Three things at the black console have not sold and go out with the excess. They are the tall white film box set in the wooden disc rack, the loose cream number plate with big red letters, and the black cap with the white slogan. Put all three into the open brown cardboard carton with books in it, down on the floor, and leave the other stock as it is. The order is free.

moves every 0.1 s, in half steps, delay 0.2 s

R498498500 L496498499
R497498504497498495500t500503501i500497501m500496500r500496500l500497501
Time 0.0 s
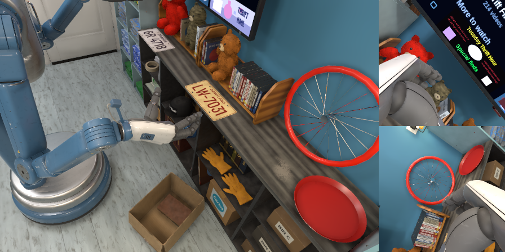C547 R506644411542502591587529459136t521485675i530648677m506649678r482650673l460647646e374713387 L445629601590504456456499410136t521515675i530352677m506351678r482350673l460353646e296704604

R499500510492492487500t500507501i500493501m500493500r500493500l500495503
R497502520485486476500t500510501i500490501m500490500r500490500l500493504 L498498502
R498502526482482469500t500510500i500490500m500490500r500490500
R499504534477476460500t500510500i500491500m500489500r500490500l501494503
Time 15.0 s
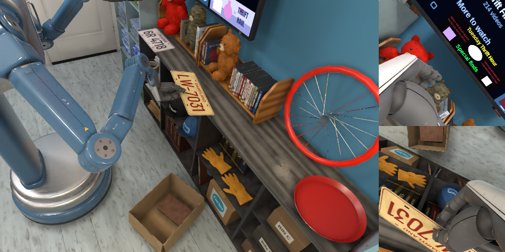C547 R511701496591525534474597499000t522557676i530573678m506573677r483571672l461576654e443671374 L445629602590504456456499410136t521515675i530352677m506351678r482350673l460353646e296704604

R444516413511534508500
R449530414509534511500
R457540415508534513500
R468550415506534515500
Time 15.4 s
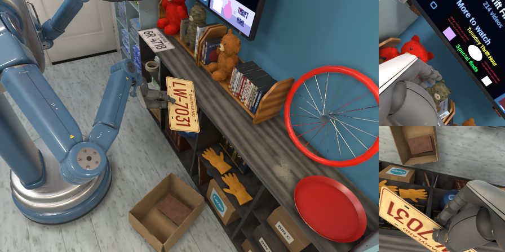C547 R499702478595527516471594514000t522557676i530573678m506573677r483571672l461576654e435668361 L445629602590504456456499410136t521515675i530352677m506351678r482350673l460353646e296704604

R475558418504532517500i498485493m501497499
R483564423501530518500
R490570428499530518500e476498481
R498574431499528518500e480504487
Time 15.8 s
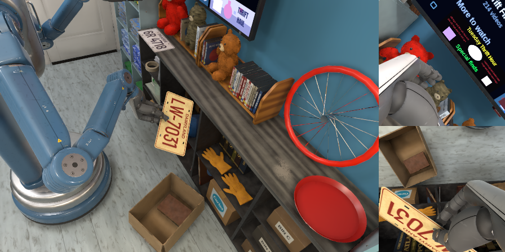C547 R491715457592539494464589527000t522557676i530573678m506573677r483571672l461576654e428663352 L445629601590504456456499410136t521515675i530352677m506351678r482350673l460353646e296704604

R506576432499528518500
R511576433497526518500
R515576433497524518500
R521576434500524516500
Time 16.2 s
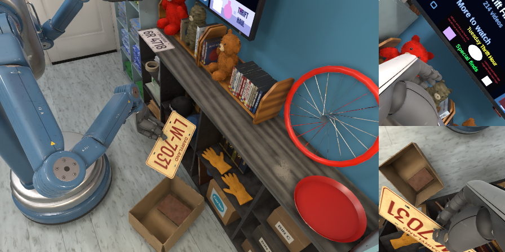C547 R492731442583550476459584535000t522557676i529574678m506573677r483571672l461576654e424662348 L445629601590504456456499410136t521515675i530352677m506351678r482350673l460353646e296705605

R526574433502524514500
R530568431502522512500
R532560432505520511500
R528546441505516509500e492502497
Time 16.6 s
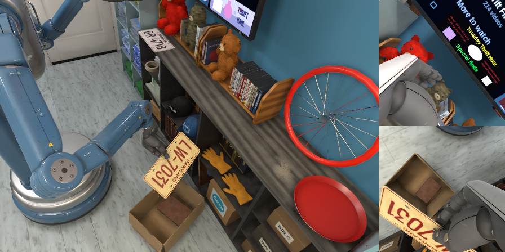C547 R496748428572559462457580542000t522557676i529574678m506573677r483571672l461576654e422662347 L445629601590504456456499410136t521515675i530352677m506351678r482350673l460353646e296705605

R521532454505512507500
R508516475
R503502490500502500500
hold
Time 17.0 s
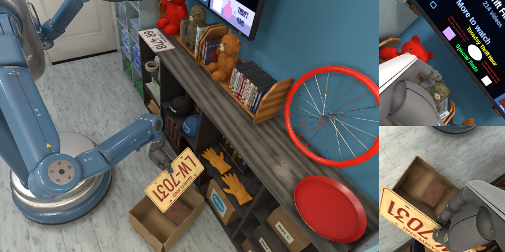C547 R502758416563564457457576549000t522557676i529574678m506573677r483571672l461576654e421662346 L445629601590504456456499410136t521515675i530352677m506351678r482350673l460353646e296704605

hold
hold
hold
R498496502
hold
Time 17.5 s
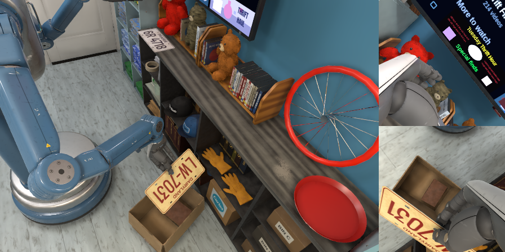C547 R502758416563564456457576549000t522557676i529574678m506573677r483571672l461576654e421662346 L445629601590504456456499410136t521515675i530352677m506351678r482350673l460353646e296705605

hold
R498498502 L498502502
R498504502e499512504 L498508500e502508500
R498516502e500522502 L496518499e502520500
R498528500e500534502 L496528501e504532501
R498536500t502524490i499484493m500498499e500542502 L498538502e502540500
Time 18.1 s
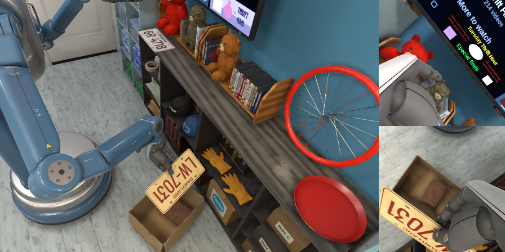C547 R502758416563564456457576549000t522557676i529574678m506573677r483571672l461576654e421663346 L445629601590504456456499410136t521515675i530352677m506351678r482350673l460353646e296705604

R498544500e499548504 L498546502e498544498
R498550502e499552506 L496552499e495548493
R498548502e499552506 L496550501e497548494
R498542502e500548502 L496544501e500546498
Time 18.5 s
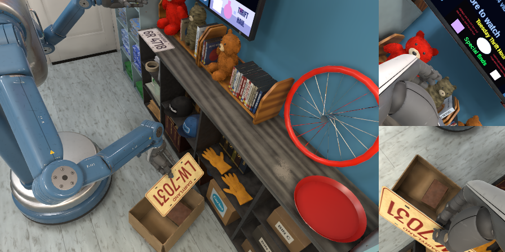C547 R502768416563564456457576549000t522557676i529573678m506573677r482571672l461576654e421670346 L445639601590504456456499410136t521515675i530352677m506351678r482350673l460353646e295712604

R498538500e500546502 L498540502e504544503
R500540500e500546502 L498542500e504544503
R500538500e502546502 L498542500e504544503
R498540500e502546502 L496542501e502544500
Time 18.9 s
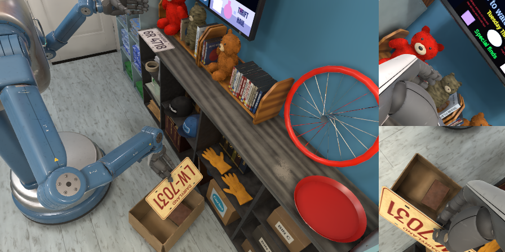C547 R502777416563564456457576549000t522557676i529573678m506573677r482571672l461576654e420680346 L445648601590504456456499410136t521515675i530352677m506351678r482350673l460353646e295722603

R498538502e500544500 L496540501e504544503
R498540502e500548502 L498542502e504544501
R498540502e500548502 L498544500e502544500
R498540500e500546502 L498542502e502544500
